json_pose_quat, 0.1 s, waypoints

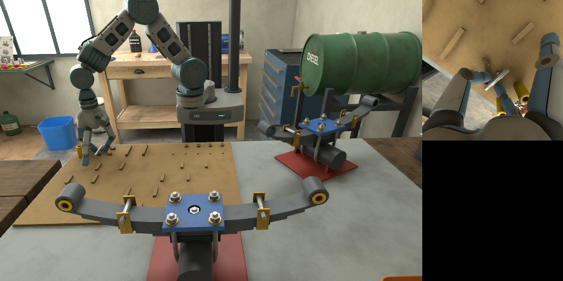R 380 -366 29, 0 0 -100, -1 -100 0, 17, tips 0 -18 157, 118 0 143, 0 18 157, -118 0 143. Base. Camera 1216 36 487, -89 1 -46, 2 100 -2
{"arm": {"position": [0.380, -0.366, 0.029], "rotation": [0.000, 1.000, -0.003, 0.001], "gripper": 0.017, "thumb": [0.000, -0.018, 0.157], "index": [0.118, 0.000, 0.143], "middle": [0.000, 0.018, 0.157], "ring": [-0.118, 0.000, 0.143]}, "base": [0.000, 0.000, 0.000]}

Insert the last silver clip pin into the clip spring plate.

{"arm": {"position": [0.386, -0.366, 0.028], "rotation": [0.000, 1.000, -0.003, 0.000], "gripper": 0.018, "index": [0.124, 0.000, 0.139], "ring": [-0.124, 0.000, 0.138]}, "base": [0.000, 0.000, -0.001]}
